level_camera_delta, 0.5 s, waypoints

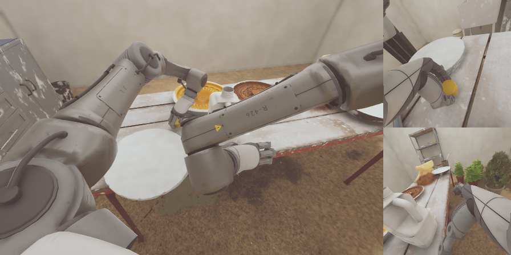R 138 389 339, -1 66 75, 100 0 1, 104, tips 6 -39 115, 25 142 111, 7 143 112, -12 143 108. L -78 527 625, -20 98 10, 47 0 88, 40, tips 14 -24 134, 26 -79 135, 7 -80 135, -11 -46 60. Camera 560, 0 67 74, 100 0 0

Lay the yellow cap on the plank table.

R500497498499501500500t500500500i500500500m500500500r500499501 L501518500500500500485t501472492i498514497m500514496r500501501
